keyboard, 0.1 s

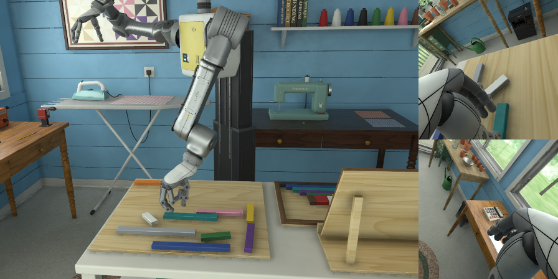R -571 57 1717, 0 100 0, -84 0 -54, 104, tips 9 -10 133, 25 112 135, 7 113 135, -11 113 131. L -114 548 1002, 6 100 3, 87 -7 49, 29, tips 15 -28 134, 26 -73 135, 7 -73 135, -11 -43 71. Base. Camera 604, -1 31 95, 100 2 0

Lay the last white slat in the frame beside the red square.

L> a20 f3 s4 q2 j1 x1
